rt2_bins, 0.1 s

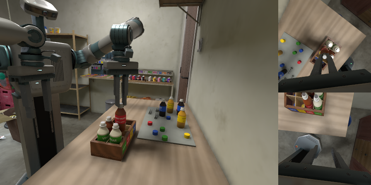R 411 -155 978, 0 0 -100, 40 -92 0, 60. L 611 64 1004, -1 0 -100, -37 -93 0, 19. Base. Camera 978 -325 1180, -56 79 -24, 81 59 4

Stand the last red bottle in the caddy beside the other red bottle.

0 128 128 128 128 128 128 136 128 128 117 128 128 128 255 128 128 128
